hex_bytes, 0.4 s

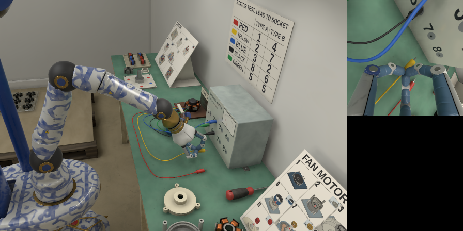R 125 719 829, 57 82 10, 55 -29 -78, 3, tips 0 -9 132, 8 5 130, -8 6 132. Base. Camera 1539, 2 56 83, 100 -4 0

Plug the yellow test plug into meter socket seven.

9D180888D7F382D7F2FFF8008247EF7C37D97D28257FA7ED800800800
